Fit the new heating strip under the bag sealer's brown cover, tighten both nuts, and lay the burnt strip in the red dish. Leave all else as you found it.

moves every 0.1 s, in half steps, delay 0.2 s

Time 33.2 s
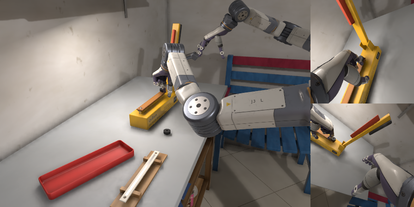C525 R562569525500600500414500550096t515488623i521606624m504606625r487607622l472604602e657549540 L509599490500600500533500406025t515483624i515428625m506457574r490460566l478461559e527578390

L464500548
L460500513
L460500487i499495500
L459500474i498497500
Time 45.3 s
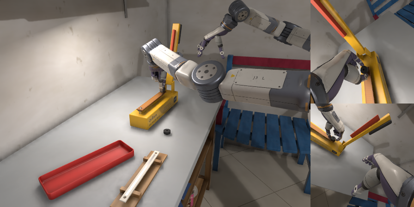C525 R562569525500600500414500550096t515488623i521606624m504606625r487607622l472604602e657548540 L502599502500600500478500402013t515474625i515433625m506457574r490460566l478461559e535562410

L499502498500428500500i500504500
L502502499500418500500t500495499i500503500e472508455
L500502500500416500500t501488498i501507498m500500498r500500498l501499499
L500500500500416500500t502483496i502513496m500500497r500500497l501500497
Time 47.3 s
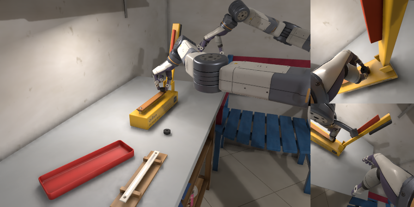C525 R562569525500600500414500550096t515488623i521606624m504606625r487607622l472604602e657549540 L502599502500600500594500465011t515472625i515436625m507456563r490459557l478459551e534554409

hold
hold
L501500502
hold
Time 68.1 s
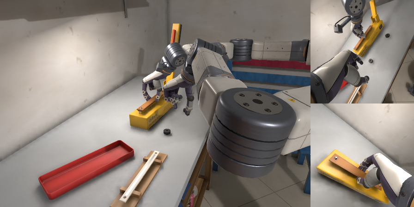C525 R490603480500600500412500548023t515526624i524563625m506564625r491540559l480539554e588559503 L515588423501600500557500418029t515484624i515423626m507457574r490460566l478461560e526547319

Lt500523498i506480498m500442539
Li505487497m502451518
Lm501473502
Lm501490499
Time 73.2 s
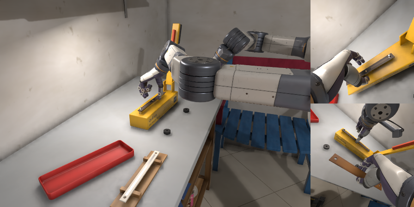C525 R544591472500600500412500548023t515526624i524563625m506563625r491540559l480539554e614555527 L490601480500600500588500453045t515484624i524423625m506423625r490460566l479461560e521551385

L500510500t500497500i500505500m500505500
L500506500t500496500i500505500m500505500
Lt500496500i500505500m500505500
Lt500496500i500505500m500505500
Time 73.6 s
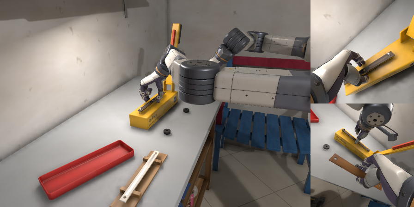C525 R544591472500600500412500548023t515526624i524563625m506563625r491540559l480539554e614555527 L490604480500600500588500453036t515480624i524429625m506429625r490460566l479461560e521552385

L500500500t500496500i500505500m500505500
Lt500496500i500505500m500505500
Lt500496500i500505500m500505500
Lt500496500i500505500m500505500
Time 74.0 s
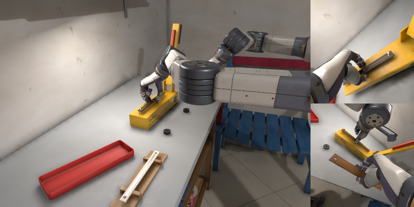C525 R544591472500600500412500548023t515526624i524563625m506563625r491540559l480539554e614555527 L490604480500600500588500453025t515475624i524435626m506435625r490460566l479461560e521552385

Lt500496500i500506500m500505500
Lt500496500i500506500m500505500
Lt500496500i500501500m500500499
Lt500493498i499504498m500503498r500500499l500500499
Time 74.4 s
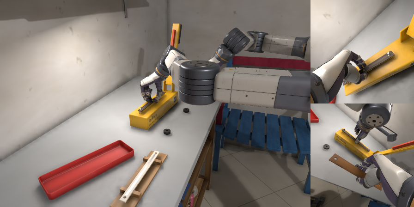C525 R544591472500600500412500548023t515526624i524563625m506563625r491540559l480539554e614555527 L490604480500600500588500453016t515471624i524441626m506440626r490460566l479461560e521552385

Lt501486496i498507497m500506497r500500497l500500497
Lt502480494i498511496m499510496l501500497
Lr500500497
Lt502481494i498512496m499510496r500500497l501499497
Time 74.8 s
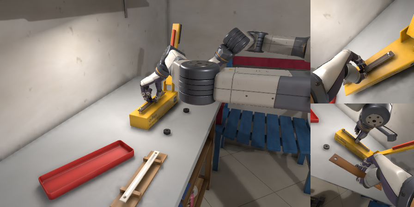C525 R544591472500600500412500548023t515526624i524563625m506563625r491540559l480539554e614555527 L490604480500600500588500453013t515469624i524442626m506441625r490460563l479461557e521552385

hold
Lr500500497
L500496500i498511496r500500497l500500498
L500488500
L500478500r500499497l500500498
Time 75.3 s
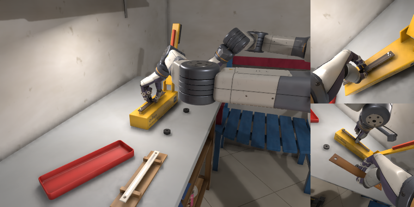C525 R544591472500600500412500548023t515526624i524563625m506563625r491540559l480539554e614555527 L490604480500600500588500453012t515470624i524442626m506442625r491460560l479460555e521552385

L500468500e501476497
L493458488500502500500
L482446468500504500500r499499499l500499499
R500498500 L466452440500506500500
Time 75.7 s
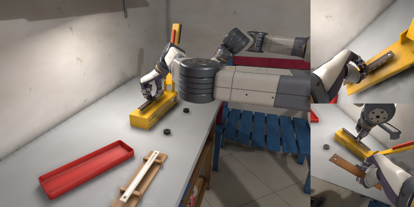C525 R544591472500600500412500548023t515526624i524563625m506563625r491540559l480539554e614555527 L490600480500600500588500453012t515470624i524442626m506442625r491459557l479460552e521549384

L453474415500510500500
L445492402500512500500t501480493r500499499l500499499
L443500396499512498500e487504401
L443500396499512498500e494502398
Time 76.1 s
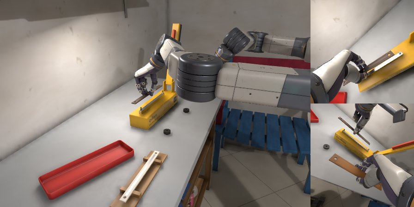C525 R544591472500600500412500548023t515526624i524563625m506563625r491540559l480539554e614555528 L483592467499600500585500448012t515470624i524442626m506442625r490458557l478459552e517547370

L441500397500512500500e499504405
L441502397500512500500e504508412
L441500397500512500500
L441498397500512500500
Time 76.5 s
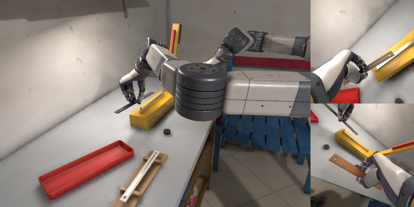C525 R544591472500600500412500548023t515526624i524563625m506563625r491540559l480539554e614555528 L472592447500600500581500441012t515469624i524442626m506442625r490458556l478458551e517548351

L443498396500512500500
L443500396499512498500
L441500397500512500500e512506447
L441500397500512500500e514504451
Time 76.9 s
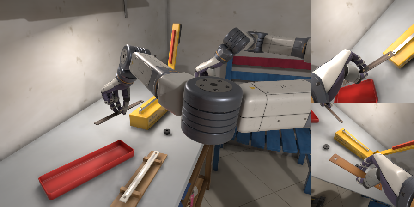C525 R544590472500600500412500548023t515526624i524563625m506563625r491540559l480539554e614555528 L460592427500600500576500435012t515469624i524442626m506442625r490458556l478458551e519551337

L443502396500512500500e514506457
L445510400500512500500e511508469
L446526403500512500500
L457550425500510500500
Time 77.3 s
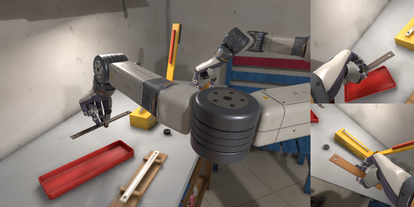C525 R544591472500600500412500548023t515526624i524563625m506563625r491540559l480539554e614555528 L449592406500600500570500429012t515469624i524442626m506442625r490458556l478458551e522552329

L475574456
L490580482
L497566497
L500540500
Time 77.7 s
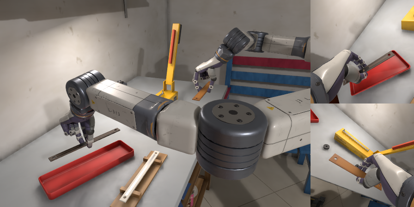C525 R544591472500600500412500548023t515526624i524563625m506563625r491540559l480539554e614555528 L442603394501600500566500425012t515469624i524442626m506442625r490458556l478458551e522558327

L501518502
hold
hold
L501510502500502500500
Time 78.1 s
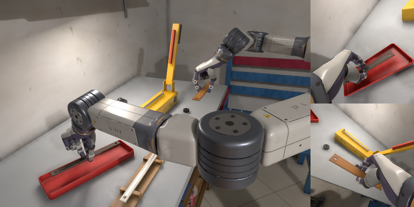C525 R544591472500600500412500548023t515526624i524563625m506563625r491540559l480539554e614555528 L441610393500600500566500425012t515469624i524442626m506442625r490458556l478458551e522560327

L502522504
L500534504500502500500
L499538503
L500534500
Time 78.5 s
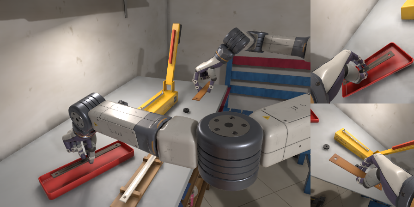C525 R544591472500600500412500548023t515526624i524563625m506563625r491540559l480539554e614555528 L442614394500600500565500424012t515469624i524442626m506442625r490458556l478458551e522561327

L500528500
hold
L500506500
hold
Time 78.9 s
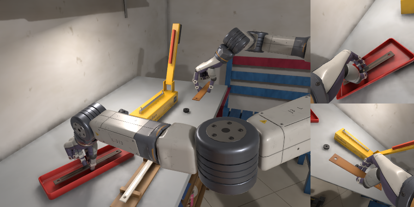C525 R544591472500600500412500548023t515526624i524563625m506563625r491540559l480539554e614555528 L441619394500600500565500424012t515469624i524442626m506442625r490458556l478458551e522564328

hold
Lt502485496i499509497m500507497r500499500
L500496500t501495499i500503499m500502499
L500484500t500501500i500499500m500499500r500501500e499486498
L502466499t500503500i499496500m500497500r500501500
L507446497t500504500i500495500m500495500
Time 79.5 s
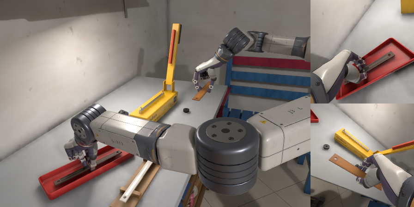C525 R544591472500600500412500548023t515526624i524563625m506563625r491540559l480539554e614555528 L441619394500600500565500424014t515471625i524442626m506441625r490457556l478458551e522563328

L517436495500498500500t500516499i499480499m500481499r500501504l500502504
L541446489500490500500t500520500i500476500m500476500l500501503
L566470481500478500500t500515500i500481500m500481500r500501507l501502506
L584490473500472500500i500491500l500501503
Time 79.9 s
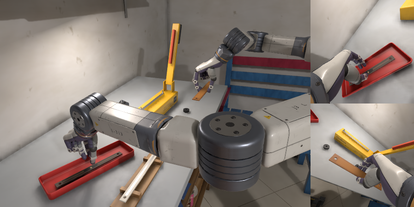C525 R544591472500600500412500548023t515526624i524563625m506563625r491540559l480539554e614555528 L444609393500600500566500425035t515480624i524430626m506430625r490459558l478459553e524558323

L590496471500472500500r500500504l500500503
L590500473500472500500l500500502
L591502474500472500500r500500502
L587502474501472497500
